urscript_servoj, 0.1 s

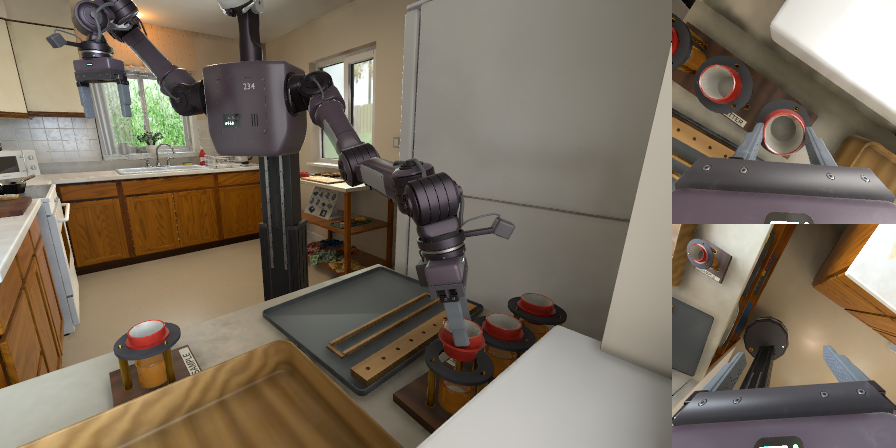R joints -8 139 37 122 -75 51 150, 375 -238 514, 0 0 -100, 0 -100 0, 110. L joints 37 31 14 46 -11 -80 64, 566 621 161, 5 29 -96, 99 -13 1, 57. Torso joints 872. Base. Camera 1059 557 452, -93 -27 -26, -27 96 -1
servoj([-0.1469, 2.4259, 0.6459, 2.1322, -1.3033, 0.8894, 2.6208]) # right
rq_move(0) # right
servoj([0.6467, 0.5475, 0.2374, 0.7954, -0.1930, -1.3877, 1.1220]) # left
rq_move(123) # left
set_torso([0.872])
set_base([0.000, 0.000, 0.0000])

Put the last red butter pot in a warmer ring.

servoj([0.6407, 0.5448, 0.2401, 0.8059, -0.1934, -1.3926, 1.1237]) # left
rq_move(134) # left
